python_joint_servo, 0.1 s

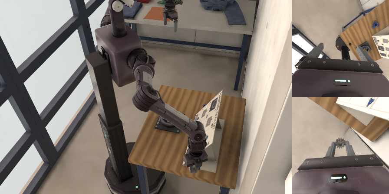R joints 67 123 -110 92 -50 10 -17, 95 -657 159, 0 -1 -100, 98 -20 0, 32. L joints 144 26 -129 98 -75 45 150, 485 162 480, 0 0 -100, 0 -100 0, 110. Torso joints 916. Base. Camera -434 -1274 1428, 31 66 -68, 87 -49 -7
right.servo_j([1.175, 2.141, -1.914, 1.607, -0.880, 0.178, -0.298])
right.gripper.move(0.032)
left.servo_j([2.511, 0.462, -2.251, 1.703, -1.306, 0.783, 2.625])
left.gripper.move(0.110)
torso.move(0.916)
base.move(0.000, 0.000, 0.000)

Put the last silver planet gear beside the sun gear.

right.servo_j([1.126, 2.242, -1.885, 1.794, -0.865, 0.127, -0.388])
right.gripper.move(0.021)
left.servo_j([2.512, 0.458, -2.251, 1.697, -1.308, 0.787, 2.623])
torso.move(0.914)
